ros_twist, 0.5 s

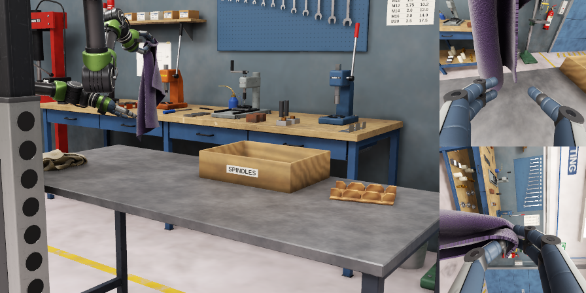R 566 -3 485, 99 9 -7, 7 1 100, 0, tips 0 -6 145, 12 9 147, -12 5 147. L 451 9 196, 87 -27 -42, -29 -96 0, 49, tips 0 34 145, 12 -33 147, -12 -33 147. Base. Camera -1131 -1634 458, 79 59 -17, 60 -80 0

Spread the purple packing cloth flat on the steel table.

right_twist: {linear: {x: 0.000, y: 0.000, z: 0.000}, angular: {x: 0.00, y: 0.00, z: 0.00}}
right_gripper: {position: 0.000}
right_thumb: {thumb_x: 0.000, thumb_y: 0.000, thumb_z: 0.000}
right_index: {index_x: 0.000, index_y: 0.000, index_z: 0.000}
right_middle: {middle_x: 0.000, middle_y: 0.000, middle_z: 0.000}
left_twist: {linear: {x: 0.068, y: -0.046, z: -0.028}, angular: {x: 0.00, y: -0.02, z: 0.21}}
left_gripper: {position: 0.032}
left_thumb: {thumb_x: 0.000, thumb_y: -0.013, thumb_z: -0.002}
left_index: {index_x: 0.000, index_y: 0.011, index_z: -0.002}
left_middle: {middle_x: 0.000, middle_y: 0.011, middle_z: -0.002}
cmd_vel: {linear: {x: 0.000, y: 0.000}, angular: {z: 0.000}}
